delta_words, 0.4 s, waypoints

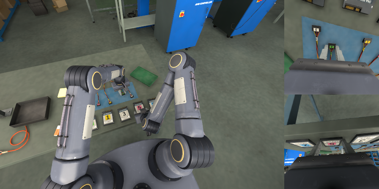R -7 727 349, -22 71 67, -95 0 -32, 69. L -143 728 501, 0 100 0, -88 0 -47, 24. Camera 744, 0 83 55, 100 0 0

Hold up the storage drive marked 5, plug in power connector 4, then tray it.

R up 2 tipaway 0 close 10 L up 2 cw 1 close 23
